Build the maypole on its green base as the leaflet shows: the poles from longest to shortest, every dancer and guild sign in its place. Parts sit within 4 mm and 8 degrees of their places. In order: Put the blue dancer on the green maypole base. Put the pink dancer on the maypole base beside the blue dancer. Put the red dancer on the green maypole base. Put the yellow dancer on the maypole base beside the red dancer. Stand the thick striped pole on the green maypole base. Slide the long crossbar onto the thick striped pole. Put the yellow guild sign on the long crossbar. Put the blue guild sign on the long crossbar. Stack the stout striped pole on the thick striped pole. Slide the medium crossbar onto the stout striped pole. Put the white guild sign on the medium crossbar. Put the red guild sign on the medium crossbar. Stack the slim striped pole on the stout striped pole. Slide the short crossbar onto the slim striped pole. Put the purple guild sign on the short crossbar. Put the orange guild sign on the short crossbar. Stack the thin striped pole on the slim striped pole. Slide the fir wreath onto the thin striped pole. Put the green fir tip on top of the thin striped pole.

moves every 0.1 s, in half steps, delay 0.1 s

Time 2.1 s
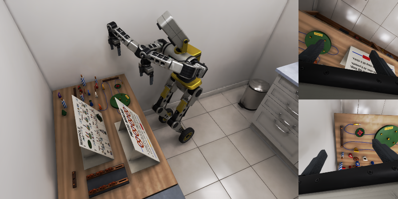C545 R429708599500600500559500419110e484684563 L493715517500600500559500420110e554667480

hold
L516498491
L539494477
L567490462
L585488454
L594488449e594508457
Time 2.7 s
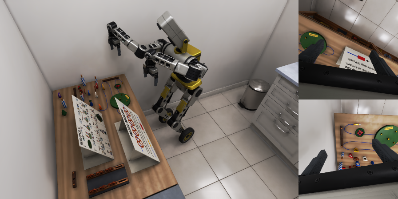C545 R429708599500600500559500419110e484684563 L505713510499600500560501420110e567668472

L596488448e599512463
L596488446e600518469
L596488446
L596488446
L596486446
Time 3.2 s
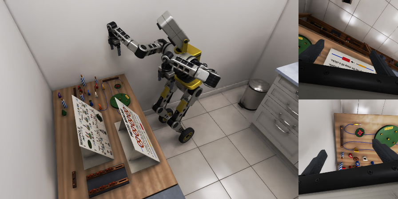C545 R429708599500600500559500419110e484684563 L528710497499600500560501420110e588672465

L587488452
L571490461
L546494474
L521498488
hold
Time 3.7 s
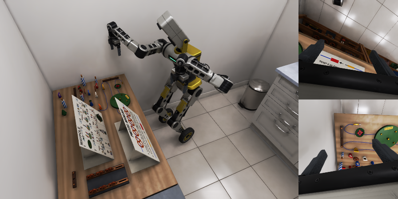C545 R429707599500600500559500419110e484684563 L546708487499600500560501420110e608681463

hold
hold
B500500503
B500500510
B500500519
R500500498 B500500529
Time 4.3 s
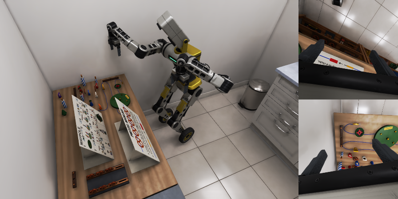C545 R429708597500600500560500420110e484684562 L547708487500600500560500420110e610681464

L502500500 B500500539
R500500498 B500500548
B500500556
B500500563
R501500498 B500500569
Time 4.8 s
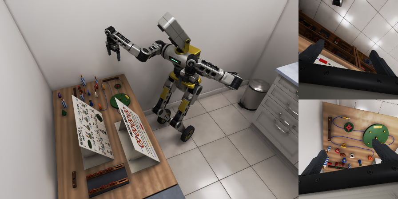C545 R429708572500600500573500432110e490684546 L565708485500600500574500432110e633681475

B500500574
B500500578
B500500580
L502500501 B500500582
B500500582
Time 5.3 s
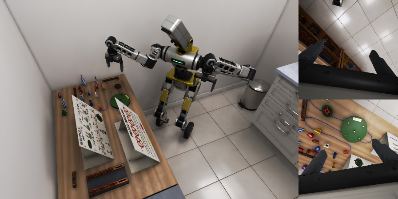C545 R437708537500600500588500453110e501684529 L590708487499600500588500453110e656681492

B500500581
B500500578
B500500575
B500500570
B500500564
